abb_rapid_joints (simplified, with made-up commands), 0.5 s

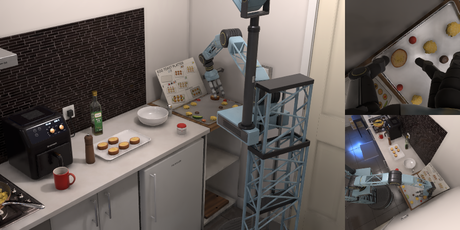R joints 10 63 0 64 -20 57 -160, 878 -233 77, -9 -28 -96, -94 33 0, 68, tips 0 -47 176, 30 125 157, 0 45 178, -30 124 157. Torso joints 655. Camera -1778 1578 1354, 80 -43 -42, -48 -88 0
MoveAbsJ [10.4,62.8,-0.2,64.2,-20.0,57.3,-159.6], v10, fine, tool0;
g_MoveTo 68.3;
Set_thumb [0.0,-47.1,175.7];
Set_index [30.3,124.5,157.2];
Set_middle [0.0,44.6,177.9];
Set_ring [-30.3,124.2,157.1];
Set_torso [654.9];

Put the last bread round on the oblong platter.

MoveAbsJ [10.7,64.3,-0.3,62.9,-20.3,56.4,-159.6], v40, fine, tool0;
g_MoveTo 69.2;
Set_thumb [0.0,-47.5,175.8];
Set_index [30.3,123.8,157.7];
Set_middle [0.0,45.4,177.9];
Set_ring [-30.3,124.5,156.9];
